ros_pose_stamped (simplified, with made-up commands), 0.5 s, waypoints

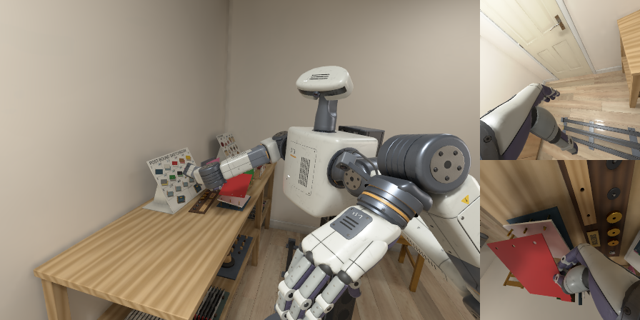R 230 -586 112, -100 -3 8, -7 -24 -97, 0, tips 15 41 123, 24 51 126, 6 51 125, -10 42 56, -22 41 51. L 388 464 333, 0 0 -100, -100 0 0, 96, tips 15 12 123, 21 -106 124, 4 -106 125, -13 -107 122, -28 -104 102. Base. Camera 592 676 590, -32 -91 -25, -95 32 5
right_pose: {position: {x: 0.2295, y: -0.5864, z: 0.1125}, orientation: {x: -0.529, y: -0.426, z: 0.585, w: 0.443}}
right_gripper: {position: 0.0000}
right_thumb: {thumb_x: 0.0154, thumb_y: 0.0410, thumb_z: 0.1230}
right_index: {index_x: 0.0236, index_y: 0.0511, index_z: 0.1256}
right_middle: {middle_x: 0.0060, middle_y: 0.0508, middle_z: 0.1249}
right_ring: {ring_x: -0.0097, ring_y: 0.0421, ring_z: 0.0561}
right_little: {little_x: -0.0219, little_y: 0.0415, little_z: 0.0512}
left_pose: {position: {x: 0.3879, y: 0.4637, z: 0.3334}, orientation: {x: 0.707, y: -0.707, z: 0.000, w: 0.000}}
left_gripper: {position: 0.0960}
left_thumb: {thumb_x: 0.0150, thumb_y: 0.0120, thumb_z: 0.1231}
left_index: {index_x: 0.0211, index_y: -0.1057, index_z: 0.1242}
left_middle: {middle_x: 0.0040, middle_y: -0.1062, middle_z: 0.1253}
left_ring: {ring_x: -0.0126, ring_y: -0.1069, ring_z: 0.1215}
left_little: {little_x: -0.0282, little_y: -0.1044, little_z: 0.1022}
base: {forward: 0.0000, left: 0.0000, turn_left: 0.000}

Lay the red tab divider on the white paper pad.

right_pose: {position: {x: 0.2301, y: -0.5937, z: 0.0866}, orientation: {x: -0.554, y: -0.466, z: 0.531, w: 0.441}}
right_thumb: {thumb_x: 0.0214, thumb_y: 0.0820, thumb_z: 0.0960}
right_index: {index_x: 0.0166, index_y: 0.0251, index_z: 0.1106}
right_middle: {middle_x: 0.0040, middle_y: 0.0278, middle_z: 0.1089}
right_ring: {ring_x: -0.0107, ring_y: 0.0431, ring_z: 0.0551}
right_little: {little_x: -0.0213, little_y: 0.0410, little_z: 0.0515}
left_pose: {position: {x: 0.3878, y: 0.4638, z: 0.3334}, orientation: {x: 0.707, y: -0.707, z: 0.000, w: 0.000}}
base: {forward: -0.0002, left: -0.0002, turn_left: 0.000}
